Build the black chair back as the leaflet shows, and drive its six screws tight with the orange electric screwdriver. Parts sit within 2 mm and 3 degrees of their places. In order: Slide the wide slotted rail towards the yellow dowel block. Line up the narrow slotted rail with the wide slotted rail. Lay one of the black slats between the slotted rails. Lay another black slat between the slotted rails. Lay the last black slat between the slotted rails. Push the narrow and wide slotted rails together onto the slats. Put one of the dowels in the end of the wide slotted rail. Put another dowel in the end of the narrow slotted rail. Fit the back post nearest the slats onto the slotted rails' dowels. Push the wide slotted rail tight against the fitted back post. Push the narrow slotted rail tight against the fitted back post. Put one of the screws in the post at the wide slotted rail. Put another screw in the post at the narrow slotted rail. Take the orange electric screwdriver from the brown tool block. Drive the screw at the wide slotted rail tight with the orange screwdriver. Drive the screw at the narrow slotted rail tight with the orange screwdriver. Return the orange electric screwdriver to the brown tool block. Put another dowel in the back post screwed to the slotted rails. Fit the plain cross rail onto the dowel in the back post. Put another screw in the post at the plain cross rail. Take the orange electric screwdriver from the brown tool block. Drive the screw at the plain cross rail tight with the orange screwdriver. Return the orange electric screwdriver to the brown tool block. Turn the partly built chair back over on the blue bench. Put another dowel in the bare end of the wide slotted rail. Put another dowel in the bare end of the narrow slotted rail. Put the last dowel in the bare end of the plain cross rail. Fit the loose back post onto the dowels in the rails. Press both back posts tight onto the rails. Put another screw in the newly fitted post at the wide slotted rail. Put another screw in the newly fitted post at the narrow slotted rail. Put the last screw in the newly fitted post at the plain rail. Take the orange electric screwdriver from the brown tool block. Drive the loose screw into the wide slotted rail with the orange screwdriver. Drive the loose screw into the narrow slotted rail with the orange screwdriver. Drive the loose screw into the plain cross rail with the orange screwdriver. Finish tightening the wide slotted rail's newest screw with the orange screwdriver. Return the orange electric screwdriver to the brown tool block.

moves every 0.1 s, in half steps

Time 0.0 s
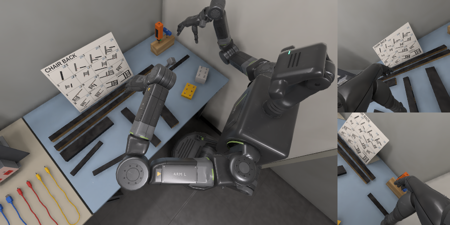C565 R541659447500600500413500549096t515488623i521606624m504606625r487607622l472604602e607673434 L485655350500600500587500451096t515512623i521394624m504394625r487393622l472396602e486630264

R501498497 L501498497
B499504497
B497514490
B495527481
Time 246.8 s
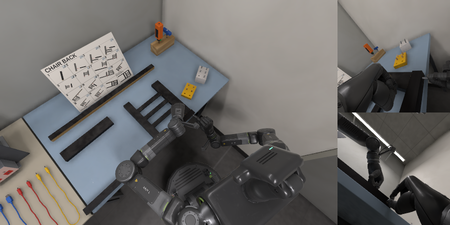C565 R563728352431493572500401490000t516537624i517554626m506545563r490543556l478541551e667724322 L537723360512594533494534406000t521456580i517451625m506457575r490460566l477461560e472695267

Rt500499500 L501478502e497480510
Rt500498500i500501500 L501462502i500499500e496472510
Rt500498500i500502500 L499460498i500502499e495474509
Rt500497500i500503500 L499468496
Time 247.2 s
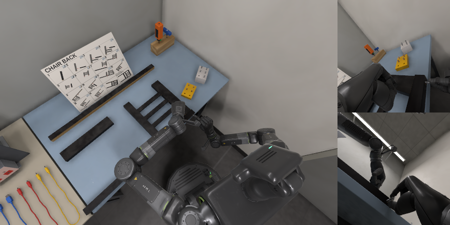C565 R562728353431493572500401490000t516535624i517556626m506545563r490543556l478541551e667724322 L537718361511594532494533406000t521456580i517451625m506457575r490460566l477461560e471690269

Rt500492500i499510500m500499504r500499504l500500502 L499480496i500502500
Rt500491500l500499503 Li500502499
Rt499494500i498507499m500499508r500498507l501498506 L501498497i500502500
Rt500499500 Li500501500
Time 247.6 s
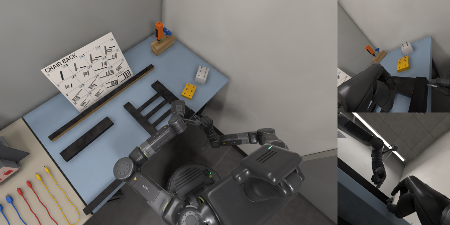C565 R562728353431493572500401490013t515527624i516565626m506544567r490541560l478540554e667724322 L537715361512594532494533406000t521456580i517453624m506457575r490460566l477461560e471689270

Rt500501500r500500504l500500503 Li500501500
Ri500501500m500500502r500500502l500500502 Li500499500
Rm500500502r500500502l500500502
R500498496m500500502
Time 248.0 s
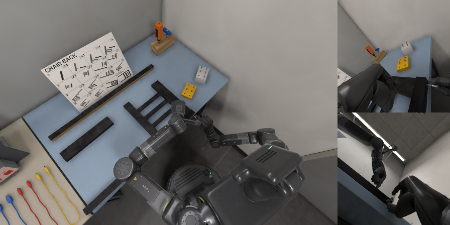C565 R562728353431493572500401490012t515527624i515567625m506543572r490541564l478540558e667724322 L537715361512594532494533406000t521456580i518454624m506457575r490460566l477461560e471689270

Rm500500502r500500502 Li500498501
Li500498501
hold
hold
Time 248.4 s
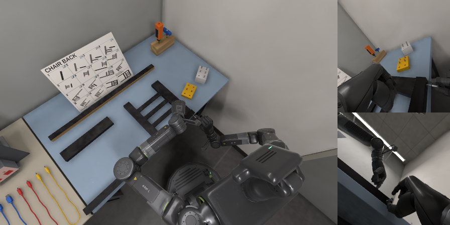C565 R562728352431493572500401490012t515528624i515567625m507543573r490541566l479540559e667724322 L537716361512594532494533406000t521456580i518453624m506457575r490460566l477461560e471689270

R513494484r500499500 L481496480
R528486472 L460496458
R529458469 L437494434
R520430481500502500500t500501500i500499500 L427494424e447482405
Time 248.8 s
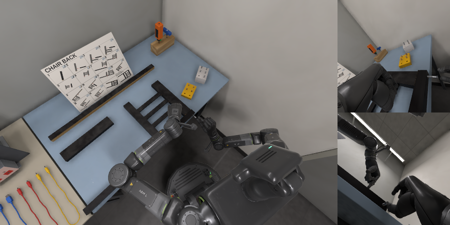C565 R567725348431493572500401490012t515527624i515567625m507543574r490540566l479540559e671721321 L529715353511594532494533406000t521456580i518453624m506457575r490460566l477461560e465689261

R511420513494510496500t500504499i500497499r500500499 L421494420e449476393
R506422543487520490500t500501500i500499500r500501500 L421496420e457472386
R502436564482526488500t500503500i500498500 L423496419e467470384
R501448573480528487500t500506499i500495499m500500498r500501498l500500498 L423494421e474464381
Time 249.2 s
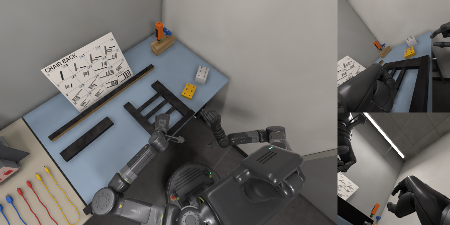C565 R569710356440503580493400499010t515530624i515565625m507543574r490540566l479540559e676716323 L512714337511594532494533406000t521456580i518453624m506457575r490460566l477461560e455683237

R501456577479528485500t500508498i501493498m500500497r500500497l501500497 L423494421
R499458578479526485500t499497500i499501500m500500501r500499500l500499501e485490527 L427494426
R501464577476522484500r500500502l500500502 L442496441
R505468578471516481500i499505502r500500502l500500502 L461496462
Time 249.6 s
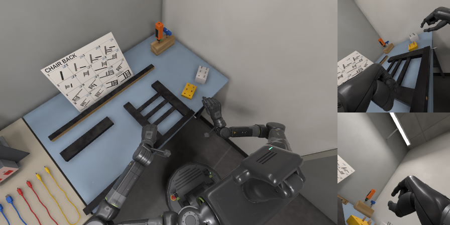C565 R569702373457523587484403517007t515531624i515563625m507543573r490540565l479539559e674714328 L497713322511594532494533406000t521456580i518453624m506457575r490460566l477461560e453676214

R506474575468510478500t500497501 L482498481500500500500
R506482569468506478500
R508486564468502478500
R509490561468500478500 L500498500
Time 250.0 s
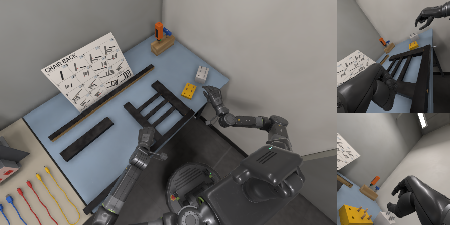C565 R571699387467548581471413540011t515528624i515566626m507543574r490540566l479539559e673706335 L495713320512594532494533406000t521456580i518453624m506457575r490460566l477461560e453674210

R510492558468496478500
R509494555468494480500
R509496550467494481500
R510500548467492481500
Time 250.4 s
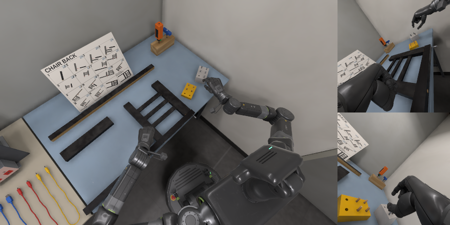C565 R573699398473570566457430557011t515528625i515566626m507543574r490540566l479539559e674695341 L495713320512594532494533406000t521456580i518453624m506457575r490460566l477461560e453674210

R510500548467490483500
R510502546467490483500
R510502546467490483500
R508502546467490483500
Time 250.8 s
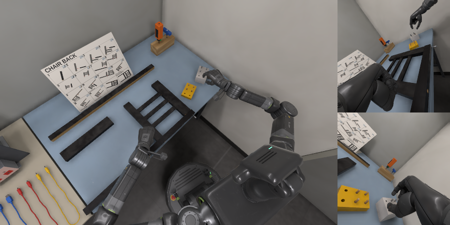C565 R575701408480587546445451568011t515528625i515566626m507543574r490540566l479539559e673686346 L495713320511594532494533406000t521456580i518453624m506457575r490460566l477461560e453674210

R508500546467490483500
R507502545467490483500
R507502545467490483500
R507504545469490482500
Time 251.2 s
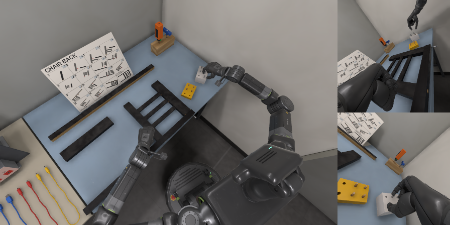C565 R577702417489597522436476573011t515528625i515566626m507543574r490540566l479539559e665681352 L495713320511594532494533406000t521456580i518453624m506457575r490460566l477461560e453674210

R507504545469490482500
R507502538473490485500e442474527
R504500526480494488500 L501498497
R504500516491498493500
